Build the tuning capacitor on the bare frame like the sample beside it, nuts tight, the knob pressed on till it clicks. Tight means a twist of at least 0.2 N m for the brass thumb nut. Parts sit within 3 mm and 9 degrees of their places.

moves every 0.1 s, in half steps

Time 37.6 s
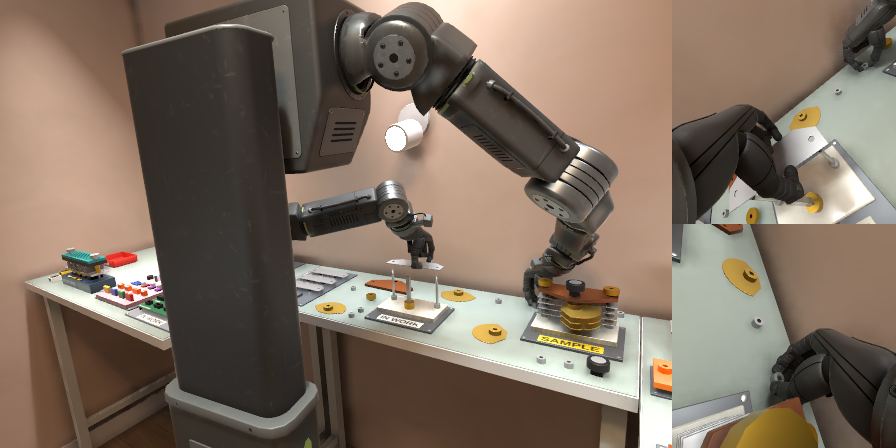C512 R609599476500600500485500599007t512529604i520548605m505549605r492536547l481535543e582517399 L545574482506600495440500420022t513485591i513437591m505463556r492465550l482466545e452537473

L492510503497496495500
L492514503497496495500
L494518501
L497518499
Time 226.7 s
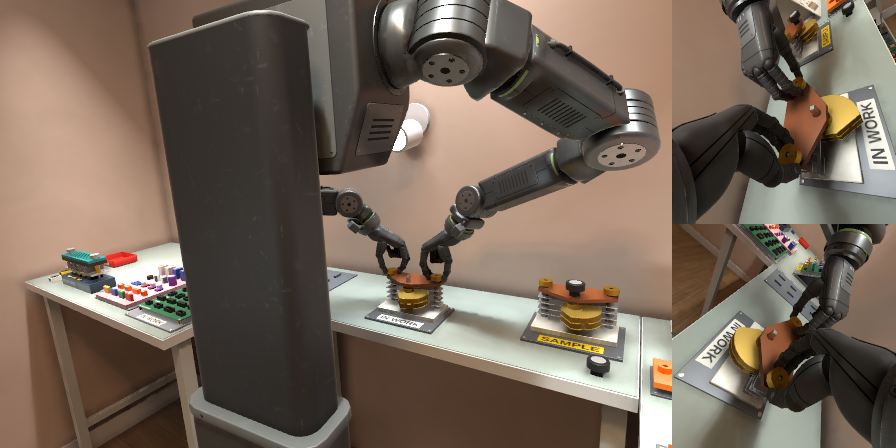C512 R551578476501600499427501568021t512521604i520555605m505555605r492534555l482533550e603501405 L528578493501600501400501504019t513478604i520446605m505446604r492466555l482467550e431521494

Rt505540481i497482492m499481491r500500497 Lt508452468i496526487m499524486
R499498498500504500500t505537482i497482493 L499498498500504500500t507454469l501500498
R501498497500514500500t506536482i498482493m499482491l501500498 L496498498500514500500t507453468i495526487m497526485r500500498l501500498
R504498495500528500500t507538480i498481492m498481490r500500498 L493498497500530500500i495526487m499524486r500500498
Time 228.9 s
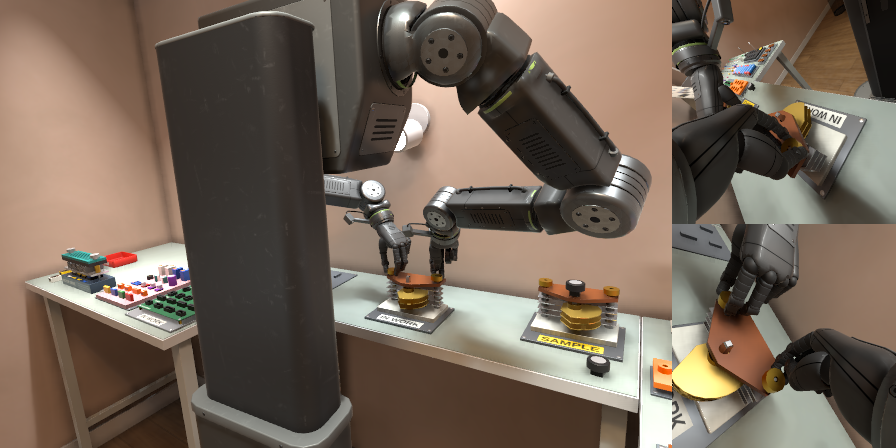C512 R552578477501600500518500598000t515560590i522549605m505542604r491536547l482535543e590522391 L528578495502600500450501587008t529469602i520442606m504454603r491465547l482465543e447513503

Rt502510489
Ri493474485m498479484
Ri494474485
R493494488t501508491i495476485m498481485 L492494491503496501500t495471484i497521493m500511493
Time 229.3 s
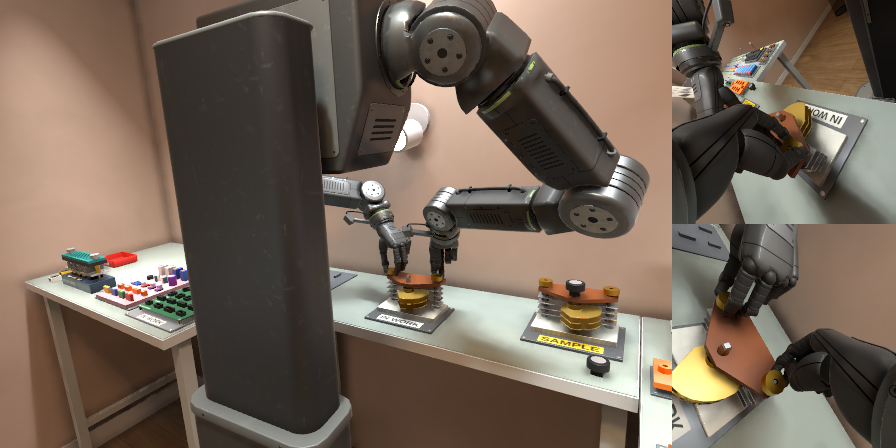C512 R552578478501600501519499598000t515560589i521547605m504540603r491536547l482535543e590522392 L528578495502600499450502586008t529469602i520443606m504454603r491465547l482465543e448513503

R494490487t499497502i497484491m499490492r500499502l500500501 L490494485504484502500t498493498i499505499m500503499
R493486485t496479512i501497498m500502499r500499503l501499505 L487492480503472505500t499501500i500499500m500499500
R492482486t495461516i505510501m500516503r500498507l500499504 L487494480502468503500t499501500i501498500
R492478486t495465516i505506501m500512503 L487494482501470502500t499500499i501497500m500498499
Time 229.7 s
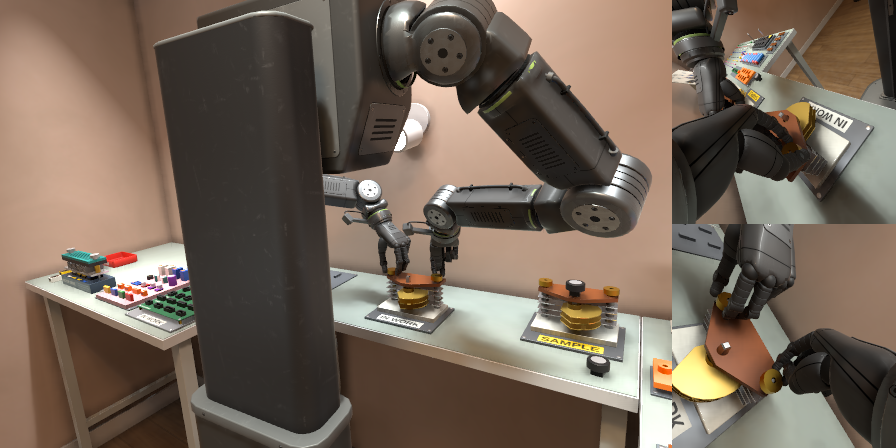C512 R552576477500600500519500598000t513548597i522553605m504546604r492534552l482534547e590522391 L528578493500600501438499579014t530473602i520441606m504450605r491465547l482465543e445513503

R492480491t495463513i503509500m501518503r500499504l500500501 L491494489500476500500t500500499i500497500m500500499
R496486498t497479505i500502500m501506501l500500501 L494492499500482500500t496508501i500494500m500494499r500500501l500500501
R500490504t501482502i500506500m501508500r500500502l500500501 L498484504t490513503i500491500m501488500r501502503l501502502
R499492503t501488500i499509500m500509499l500500501 L496470505500490500500t488512503i500494500m501487500r500501505l500502504
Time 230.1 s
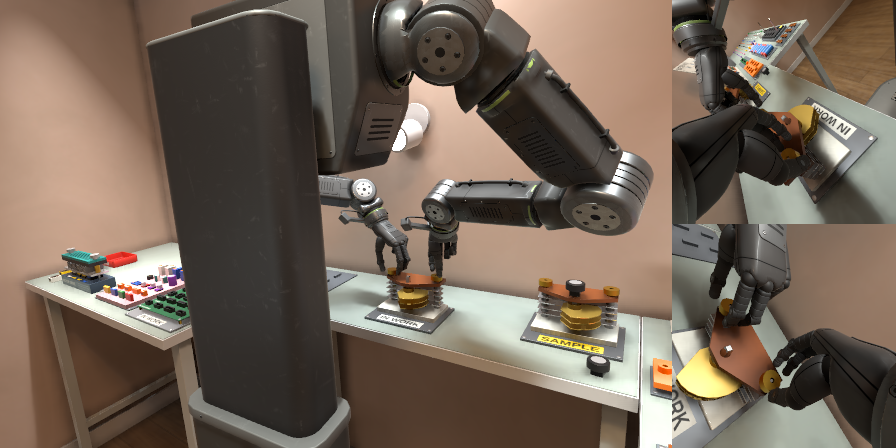C512 R551574476500600500519500598028t510518605i523559605m505558606r492534555l481534548e590521391 L527576492500600501431499572031t524481604i520434606m504440604r492466549l482466544e442513502

R494494494t502492499r500500501 L487456506500482500500t489508502i500499500m502491501l500501503
R490498487499500498500t501497499i498505500m500505500l501500501 L474448507500466500500t492503500i500503499m501497500r500500502l500500502
R490504487 L459450514500448500500m501501500r500500502l501500501
R493510493 L444456521499432498500t497504500i500498500m500498500l501500501
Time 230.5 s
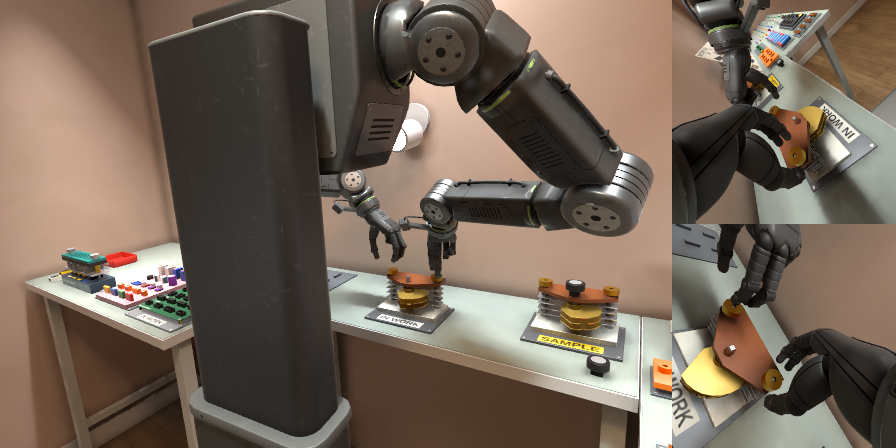C512 R550574475501600500518500598040t511513604i521565605m505565606r492534556l482534549e590521391 L523568494500600502418499557038t514485604i520435605m505435605r492466552l482467547e434510504

R496516498t501501500i499500500l500499501 L437464528499424498500t499510500i500491500m500492500r500500502l500500501
R499518498 L433470528499420498500t499515500i500486500m500486500r500500502l500500501
R499516498t501501500i499499500 L433474528499424498500t499517500i500483500m500483500l500500501
R499510498 L438478525499432498500t500517499i500486500m500483501r500500502l500500501
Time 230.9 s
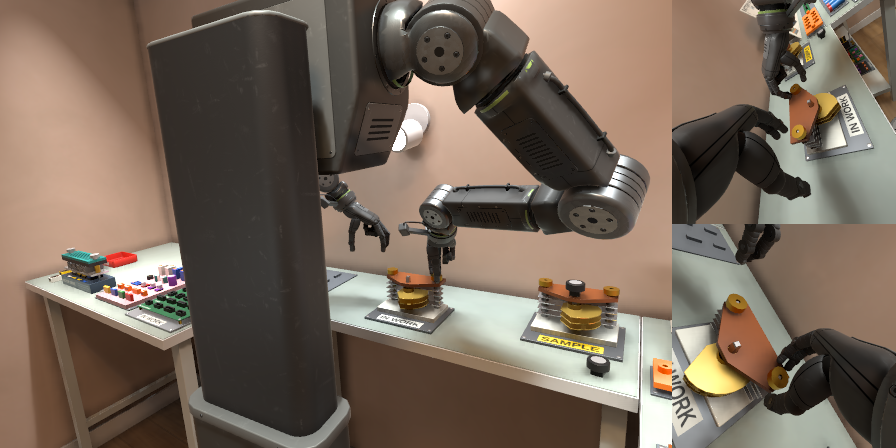C512 R550577475501600499518500598039t512514604i520565605m505565606r492534556l482533550e589522391 L512563499500600501401500516071t512502605i520418606m505419605r492466554l482467548e418506501

L446480522499446498500i500491499m500489500l500500501
L458486517500462500500i500495499m500494500l500500501
R502500499 L474492511500478500500
Ll501500501
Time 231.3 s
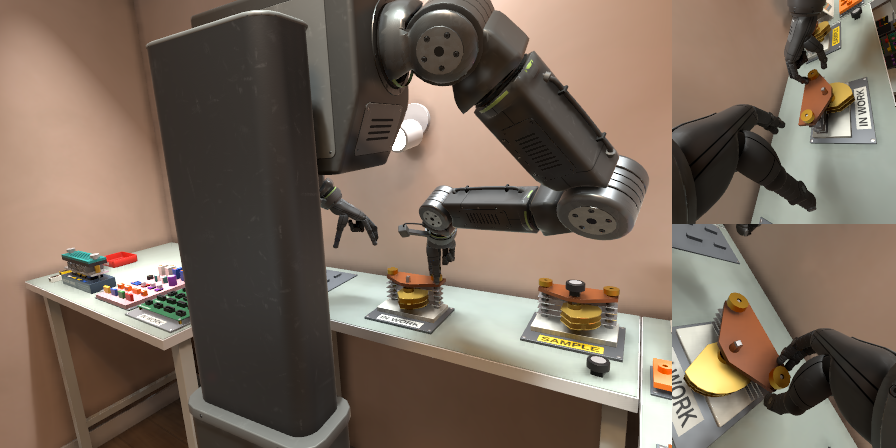C512 R550577475501600499518500598038t512514604i520565605m505565606r492534556l482533550e589523391 L505561502501600501400501495081t513510603i520411604m505411605r492466556l482467549e409504497

hold
R501500497
hold
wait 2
R502500503500474500500m500499499
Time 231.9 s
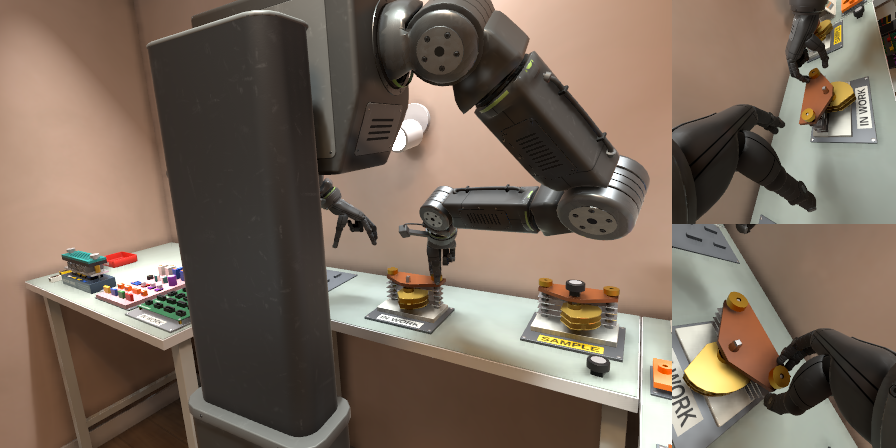C512 R550578475501600499519500598038t512514604i520565605m505565606r492534556l482533550e589523391 L505561502500600501400500494081t513510603i520411604m505410605r492466556l482467550e409503497

R504502507500448500500t501507500i499497500m500496499r500500499
R504500507500426500500t501502500i500499500m500498500r500499500
R502498503499420503500t501507499i500496499m500496499r500500499e549438526 L501498497
R500498500499418503500t500498500i500501500m500501500r500500501
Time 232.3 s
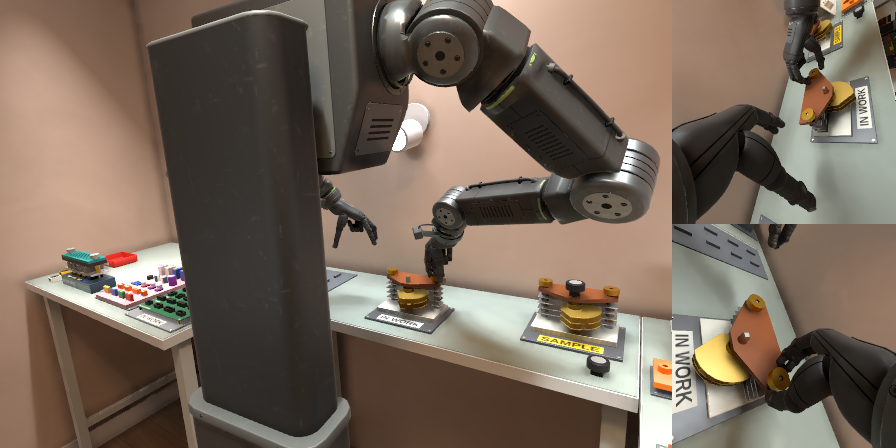C512 R551578476502600499485501599032t513518604i520563605m505562605r492533555l482533550e595516393 L505561502500600501400500494081t513510603i520411604m505410605r492466556l482467550e409503497

R499498498499418503500i500501500
R499498498501418502500
R499498498500418500500
R502496499500418500500
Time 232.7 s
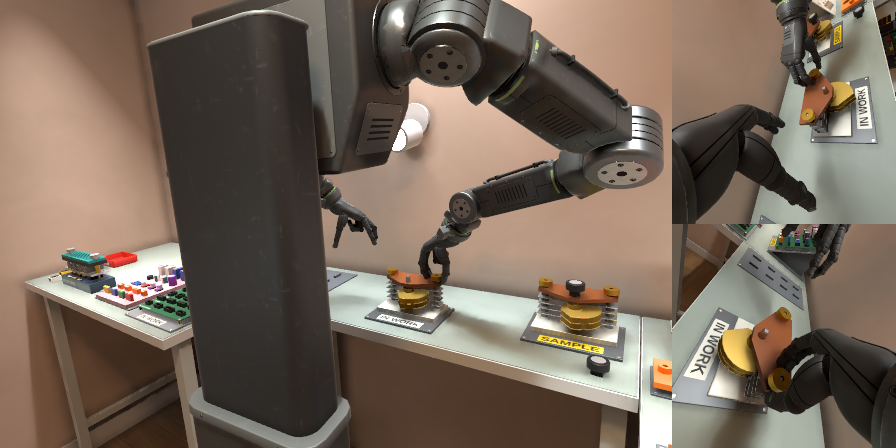C512 R550578476501600499442501581035t513516604i520563605m505563605r492534556l482533550e601505400 L505561502500600501400500494081t513510603i520411604m505410605r492466556l482467550e409503497

R502496499498422501500t500503500i500498500m500498500r500500499
R500496500499444503500t500505500i500496500m500496500
Ri500496500m500496500
Rt500504500i500496500m500496500
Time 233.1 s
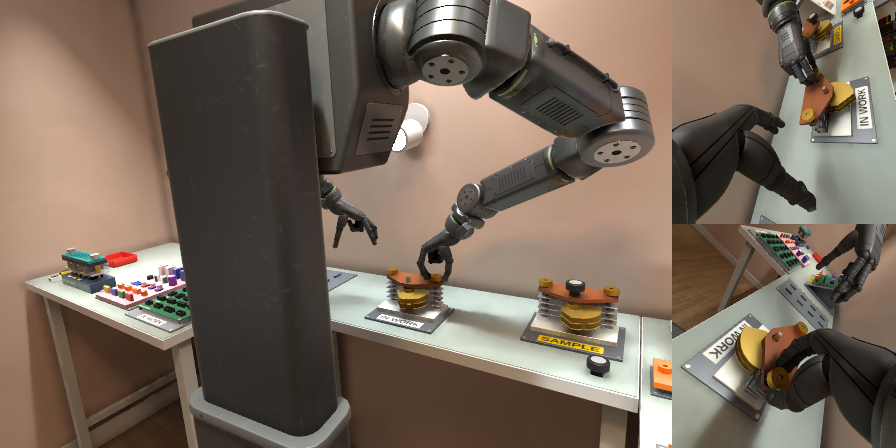C512 R551578476501600499418501557028t513520604i520560605m505560605r492534555l482533550e602499408 L505561502500600501400500494081t513510603i520411604m505410605r492466556l482467550e409503497

Rt500504500i500496500m500496500
Rt500499500i500496500m500496500
R499498498i500496500m500496500
Ri500496500m500496500
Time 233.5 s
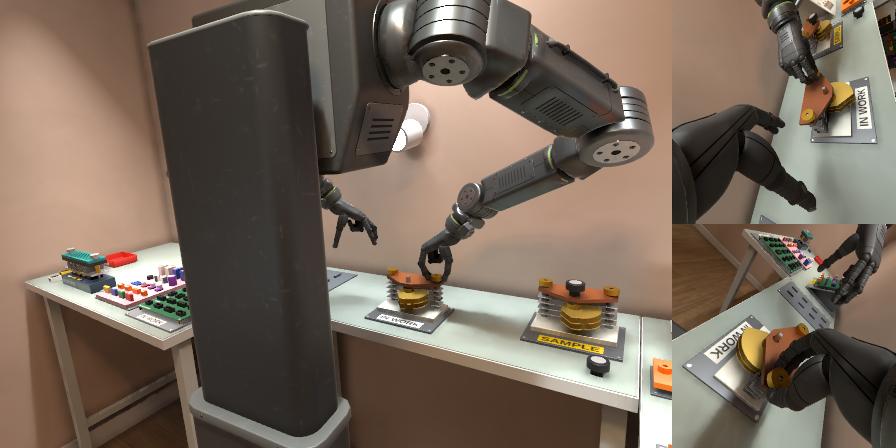C512 R550578476501600499417501556023t512520605i520556605m505556605r492534555l482533550e602499408 L505561502500600501400500494081t513510603i520411604m505410605r492466556l482467550e409503497

Ri500496500m500496500
Ri500501500m500498500
Rt502520495i499492498m500492497r500500499l501500499
Rt503532487i498485494m500487493r500500497l501500498
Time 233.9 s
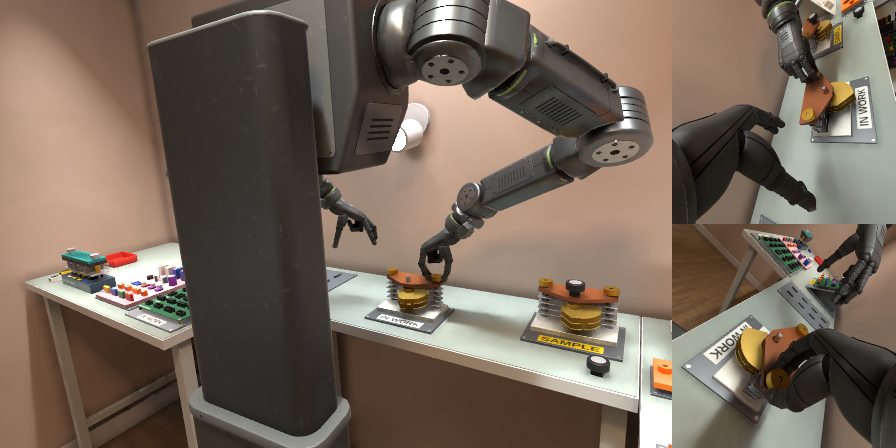C512 R550578476501600499417501556020t513521604i520554605m505553605r492534555l482533550e602499408 L505561502500600501400500494081t513510603i520411604m505410605r492466556l482467550e409503497

Rt503528490i498486495m500488494
R501498497502510499500t504531486i497484493m499485492l501500498
R504498495502524499500t504535483i496481492m499483491r500500498l501500498
R506498494502546499500i497481492r500500498
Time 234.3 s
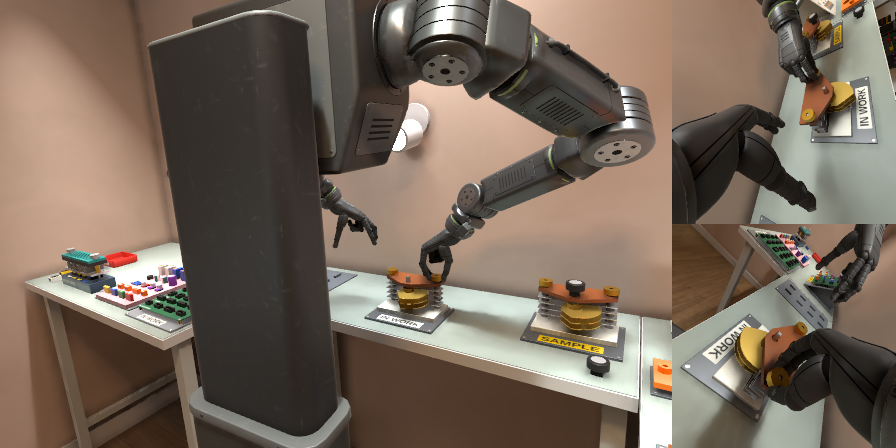C512 R551578476501600500420501559017t512523604i519554605m505553605r492533552l483533547e603499407 L505561502500600501400500494081t513510603i520411604m505410605r492466556l482467550e409503497

R505498492500562500500t505534483r500500498l500500498
R504498491500574500500t507538479i498478491m496480489r500500498l500500498
R504498491500578500500t509541475i495477489m495476487r500500498
R504498491502582499500t513544471i494475488m495473484r500500498l500501498
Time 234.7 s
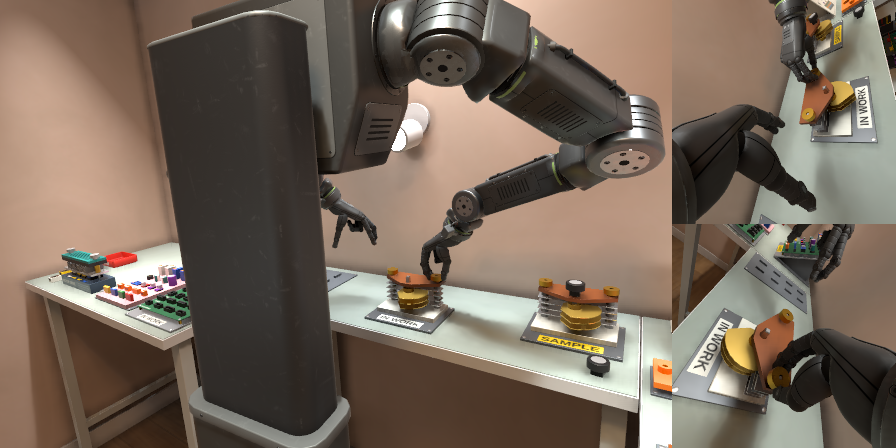C512 R551578476501600499442501581016t507525603i522553605m508555605r492533550l482533545e602504400 L505561503500600501400501494081t513510603i520411604m505410605r492466556l482467550e408503497

R504498495502582499500i494476487m497473483r500501498
R504498495503584498500i494476487m498472482
R506498494502580499500t521541472m498471482l500501499
R505496492502558499500
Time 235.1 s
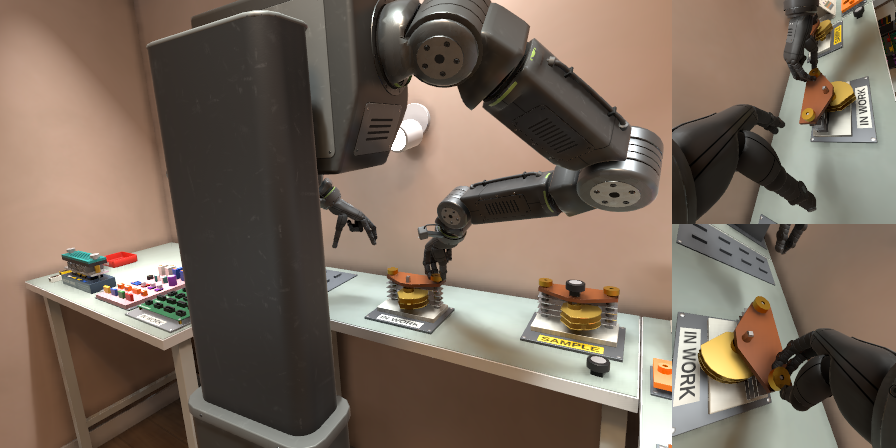C512 R551578476500600499488501599009t500531601i523551604m504554604r492534548l482534543e596515393 L505561502500600501400501494081t513510603i520411604m505410605r492466556l482467550e408503497

R505496492501534497500t524537472i493476487m499474484r499501499
Rt519540472i491474488m499472485
hold
hold
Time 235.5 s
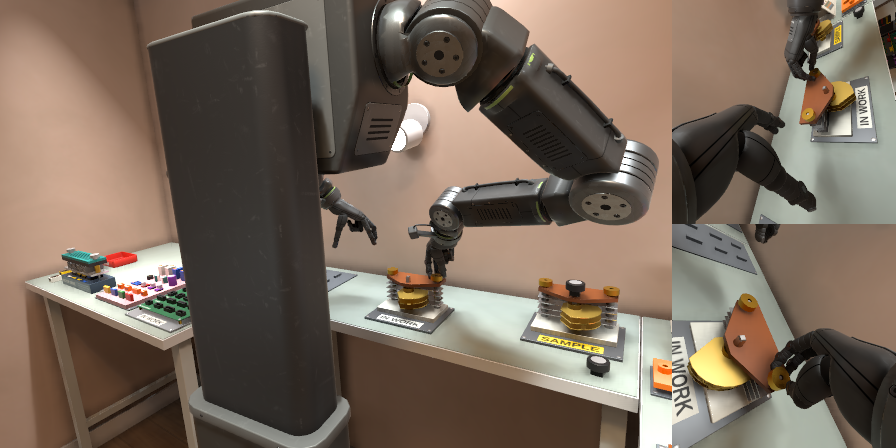C512 R550578476500600501502499600000t503552592i523549605m505553605r491535547l482535543e593518392 L505561502501600501400501494081t513510603i520411604m505410605r492466556l482467550e408503497

Rt514518487i491474486m498470482r500501499l500501500
Rt506506497i492476487
R509498485t503502501
Rt502503499i492476486m498472482r500501500
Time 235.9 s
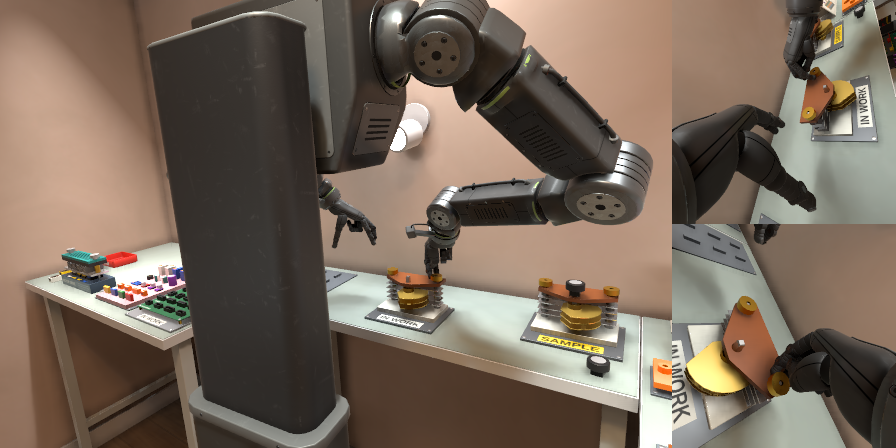C512 R550578477501600500502500600000t515563586i522545605m505549605r491536547l482536543e593518392 L505561503501600500400501494081t513510603i520411604m505410605r492466556l482467550e409503497

Rt503505498
Rt502504497i492476486m499473483
R508496483t501494505i494483491m499480488r500500501l501499502
R508492483t498478514i497494498m500491496r500498505
R508488483t497462517i500507500m501505499r500499505l501498506
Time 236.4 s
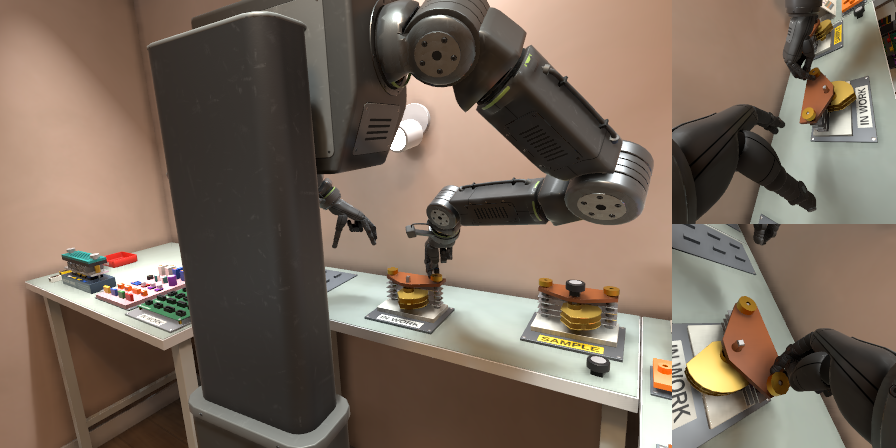C512 R550577477501600500502500600000t515560589i522546605m505550606r491536548l482535544e593518392 L505561503501600501400501494081t513510603i520411604m505410605r492466556l482467550e409503497

R508484483t496468515i500504500m501499499r500499504
R507482489t498471509i498506498m501502497
R505488492t498480506i498500499m500497498r500500502l500499502
R501492497t500479503i497505499m500503498l500500501
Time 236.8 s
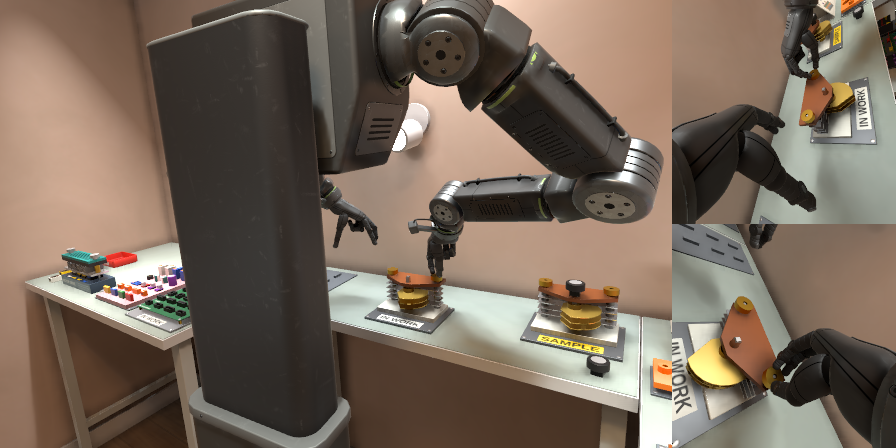C512 R551575475501600500503500600017t512526604i522555605m506557606r492535553l482533549e594517391 L505561502500600501400500494081t513510603i520411604m505410605r492466556l482467550e409503497

R501488497t500486500i497511499m500508498r500500502l500500501
R503482493t501492499i498510500m500510499
R510476482500502500500m500507500
R528478459500504500500i501501501m500502501r500499501e525472465
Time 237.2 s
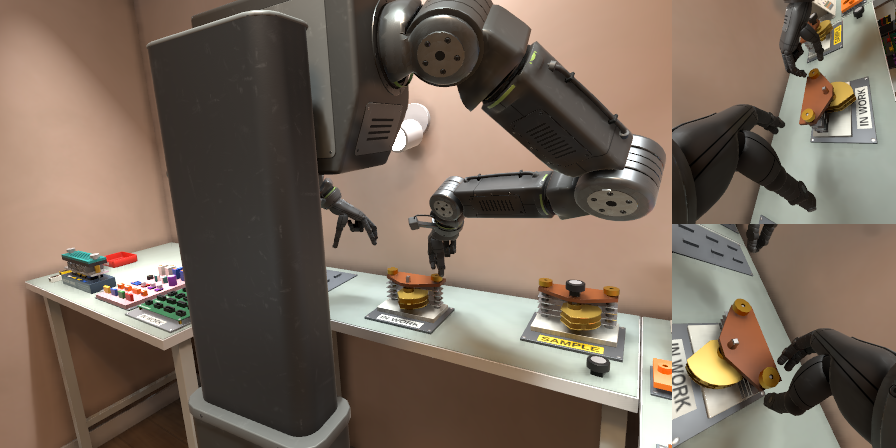C512 R552572474501600500503500600038t512514604i519565605m506564604r492535555l482533550e595516391 L505561502500600501400500494081t513510603i520411604m505410605r492466556l482467550e409503497

R548488433500508500500t500498500i501502500m500503501e532460438
R568504408500512500500t500495500i501505500m500505500
R579518392500514500500m500505500
R583528384500516500500i500503500
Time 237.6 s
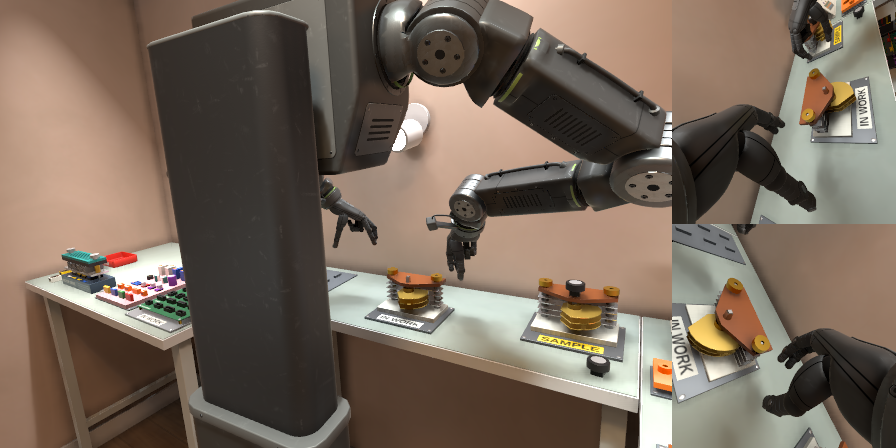C512 R561572462501600500509500600046t512510604i520569605m506569605r492534555l482533550e600509378 L505561502500600501400501494081t513510603i520411604m505410605r492466556l482467550e409503497

R587532382500518500500
R587532382500520500500
R587534382500520500500
R587534382500520500500
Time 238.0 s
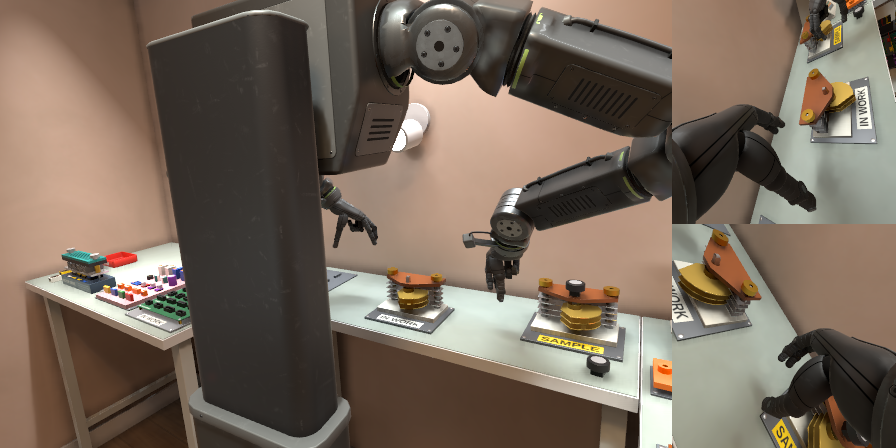C512 R576577443501600500520500598048t512509604i520570605m506570605r492534555l482533550e602498361 L505561502500600501400500494081t513510603i520411604m505410605r492466556l482467550e409503497

R586534380500520500500
R587532382500518500500
R585532383499518498500
R581532388499516498500
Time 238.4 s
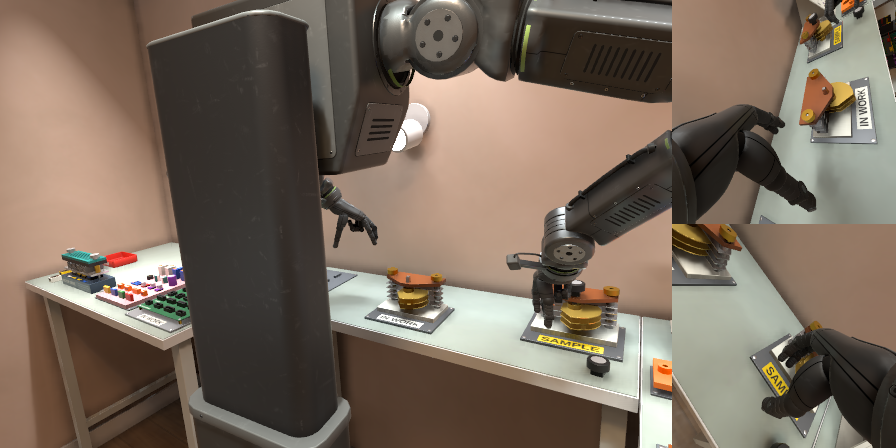C512 R590583424501600500530499595048t512509604i520570605m506570605r492534555l482533550e602486351 L505561502500600501400500494081t513510603i520411604m505410605r492466556l482467550e409503497

R573530398497514499500
R559524416498510501500
R542516439
R523508465
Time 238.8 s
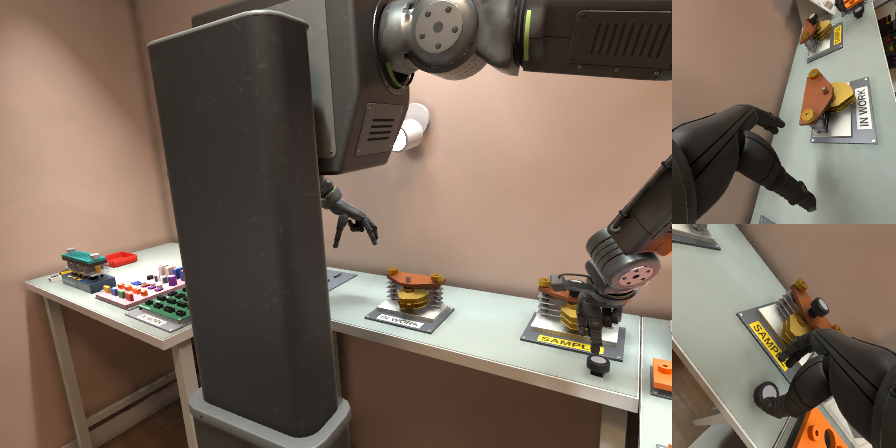C512 R601587409501600500536500593048t512509604i520570605m506570605r492534555l482533550e602481349 L505561502500600501400500494081t513510603i520411604m505410605r492466556l482467550e409503497

R508502483
hold
hold
hold
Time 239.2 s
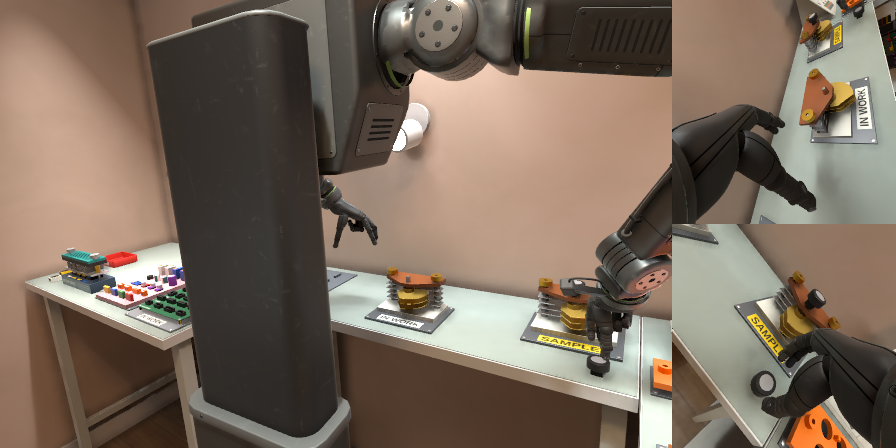C512 R603588407501600499536500593048t512509604i520570605m506570605r492534555l482533550e602480348 L505561502500600501400500494081t513510603i520411604m505410605r492466556l482467550e409503497

R500514500
R500526500
R498534501
R498532501
